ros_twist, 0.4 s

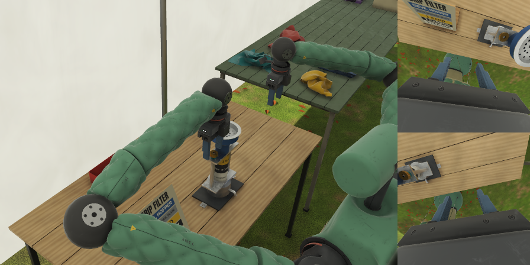R 604 -338 346, 0 1 -100, 16 -99 -1, 60. L 533 95 366, 0 0 -100, 16 -99 0, 60. Base. Camera -121 862 1169, 55 -59 -59, -71 -70 4

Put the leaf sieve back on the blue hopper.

right_twist: {linear: {x: 0.000, y: 0.000, z: 0.000}, angular: {x: 0.00, y: 0.00, z: 0.00}}
right_gripper: {position: 0.060}
left_twist: {linear: {x: -0.002, y: 0.004, z: -0.001}, angular: {x: 0.00, y: 0.00, z: 0.00}}
left_gripper: {position: 0.060}
cmd_vel: {linear: {x: 0.000, y: 0.000}, angular: {z: 0.000}}
